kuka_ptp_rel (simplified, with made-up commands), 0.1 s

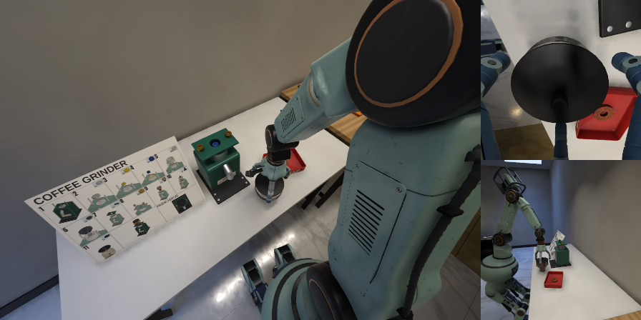R joints 8 9 133 2 28 20, 312 -46 860, 0 0 -100, 87 -50 0, 128, tips 0 -72 147, 62 36 146, -62 36 147. Torso joints 213. Base. Head -22 53. Camera 44 182 1452, 55 -22 -80, -37 -93 0

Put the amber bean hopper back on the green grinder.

PTP_REL {A1 0.00, A2 0.70, A3 -0.02, A4 0.07, A5 -0.67, A6 -0.07}
GRIP(128.0)
